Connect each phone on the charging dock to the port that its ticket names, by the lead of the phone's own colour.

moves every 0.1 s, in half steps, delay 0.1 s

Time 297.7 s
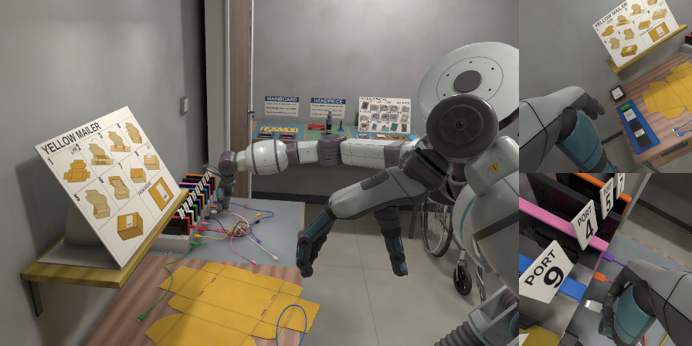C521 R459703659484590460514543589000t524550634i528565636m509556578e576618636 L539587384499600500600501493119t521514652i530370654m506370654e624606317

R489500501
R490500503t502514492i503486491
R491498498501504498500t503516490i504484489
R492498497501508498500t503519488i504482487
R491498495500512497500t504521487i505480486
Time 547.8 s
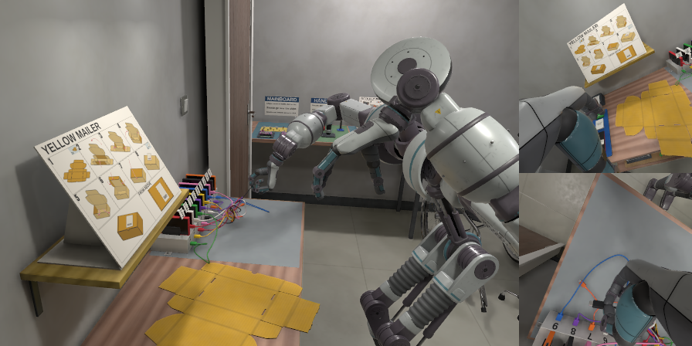C521 R492676680408538513534591479000t523554632i528567634m509556579e602596751 L553588461499600500600501510119t521514652i530370654m506370654e648607410

R482504519489476530500
R480504520488474529500
R478504518488474529500
R478506518486474527500
R478506516486474527500
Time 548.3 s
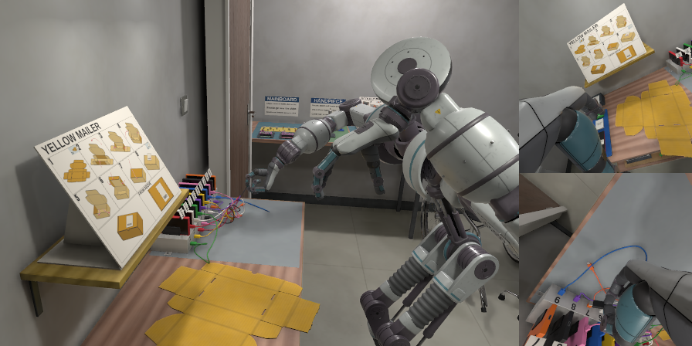C521 R486675683401513490515596475000t523554632i528567634m509556579e619603754 L553588461499600500600501510119t521514652i530370654m506370654e648607410

R476506517486474527500
R476506517486476527500
R478506518487478526500
R483504515491484518500
R485504509493488512500
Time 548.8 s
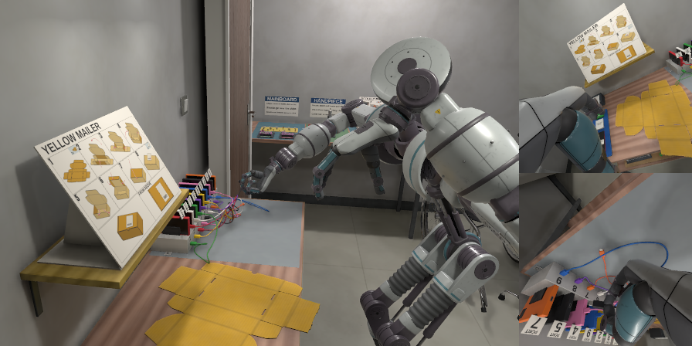C521 R481675686406488469500594466000t523554632i528567634m509556579e623604754 L553588461499600500600501510119t521514652i530370654m506370654e648607410

R489504504495490509500
R490504503495490509500
R491502505495490509500
R482504504493484509500
R470508499489476511500
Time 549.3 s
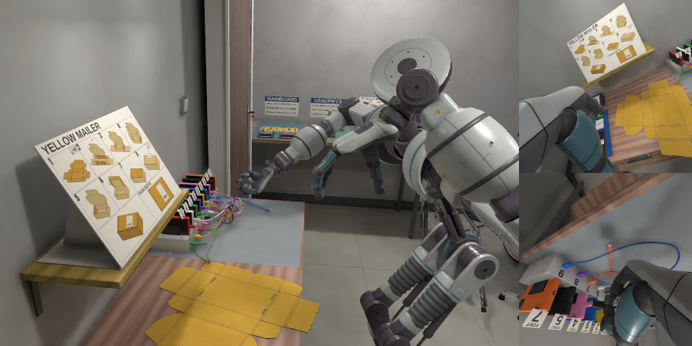C521 R478675686410479462495592461000t523554632i528567634m509556579e619602754 L553588461499600500600501510119t521514652i530370654m506370654e648607410

R459512494485470513500
R453514489483466512500e405502482
R451512487486466512500e393494475
R450510489486468512500e386492467
R456512491487472510500e394496463
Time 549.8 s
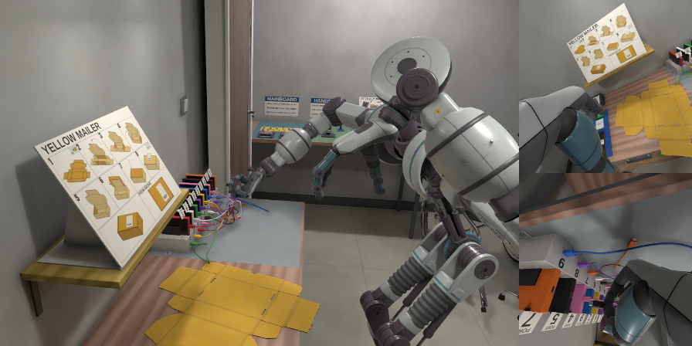C521 R468678683427464443498586448000t523554632i528567634m509556579e599602750 L553588461499600500600501510119t521514652i530370654m506370654e648607410

R461510495489480507500e407496463
R471508498495488503500e434492471
R480504500499496502500e461492482
R492502501e477494490
R496500502e491494495
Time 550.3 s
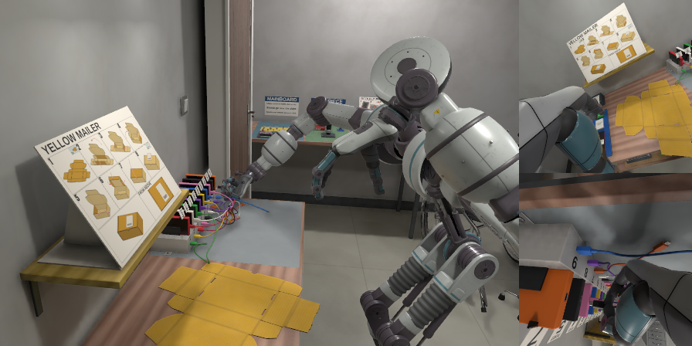C521 R461680682436457436502582443000t523554632i528567634m509556579e579600742 L553588461500600500600500510119t521514652i530370654m506370654e648607410

Re492494497
R500502500
hold
hold
hold
R499500502504496498500
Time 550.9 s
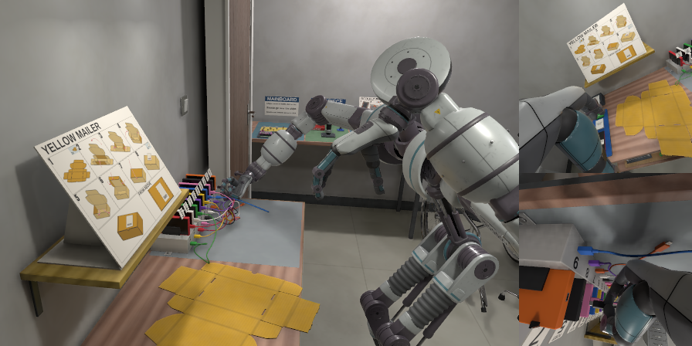C521 R460680682436457436502582443000t523554632i528567634m509556579e577599741 L553588461499600500600501510119t521514652i530370654m506370654e648607410

R498500503508490496500
R495500503515482494500
R495502503520476490500
R493502505521474489500
R492502507521476489500
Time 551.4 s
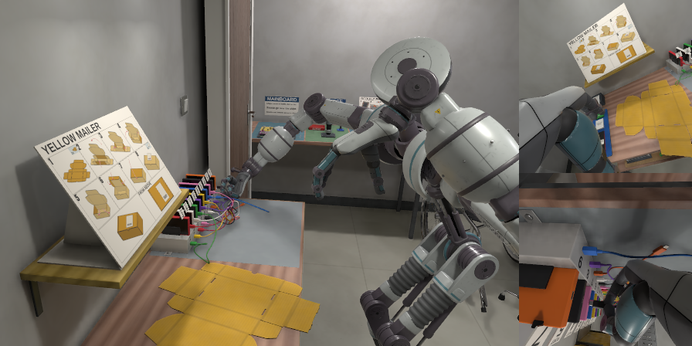C521 R460680682442466426511587452000t523554632i528567634m509556579e573595739 L553588461499600500600501510119t521514652i530370654m506370654e648607410

R493500505517482491500
R495500503512488494500
R499500502507494498500
R500500500
hold
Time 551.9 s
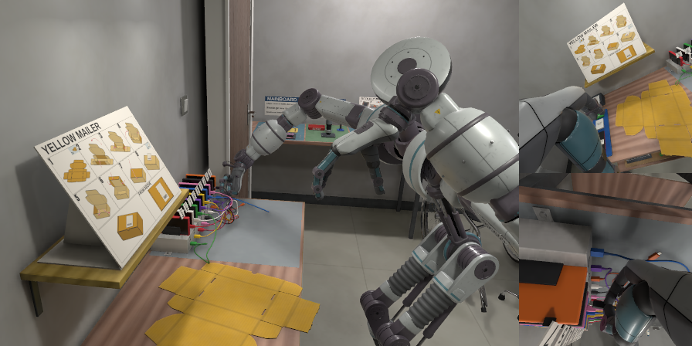C521 R459681683451481415523591466000t523554632i528567634m509556579e566590734 L553588461499600500600501510119t521514652i530370654m506370654e648607410

R498500499
hold
hold
R500500503501496498500
R499500504504494498500
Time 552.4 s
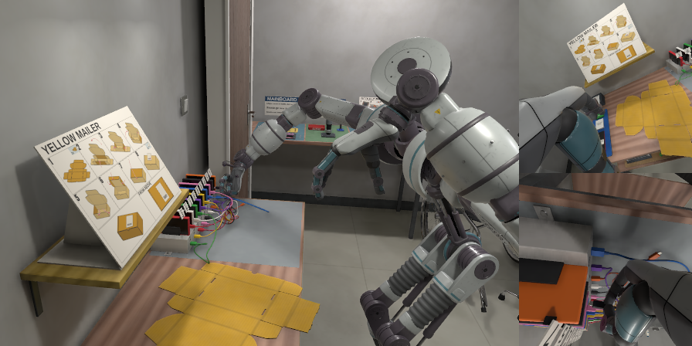C521 R459681683452481415523591466000t523554632i528567634m509556579e566590734 L553588461499600500600501510119t521514652i530370654m506370654e648607410

R493500505504496498500
R492502504
R492502501
R492502501
R492500504
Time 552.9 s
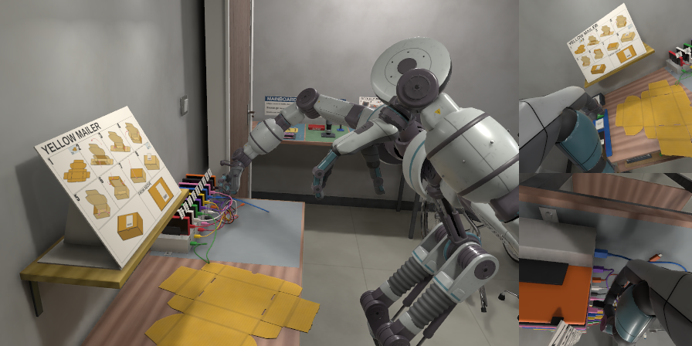C521 R458681683454483413525592469000t523554632i528567634m509556579e564589733 L553588461499600500600501510119t521514652i530370654m506370654e648607410

R491500505
R491500505
R492502504
R492502504
hold
